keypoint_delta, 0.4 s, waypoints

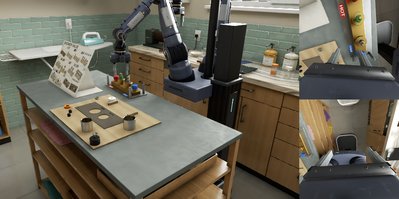R 188 196 1863, 0 100 0, 76 0 65, 110. L -164 431 1440, 0 100 1, 95 -1 32, 57. Base. Camera 563, 0 38 92, 100 -1 0

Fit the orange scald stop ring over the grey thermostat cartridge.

R500500500 L437511442471500531515500477 B500500500
